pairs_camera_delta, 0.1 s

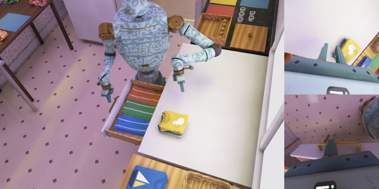R -254 50 1934, 11 83 54, 41 -53 74, 0. L 270 -38 1661, 24 82 51, -3 54 -84, 24. Base. Camera 2279, -11 -61 -79

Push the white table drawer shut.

R: position x=+4 y=+14 z=+17 rotation rx=+0.0 ry=+0.3 rz=+0.1 | L: position x=+0 y=+0 z=+0 | base forward=+0 left=+0 turn_left=+0.0
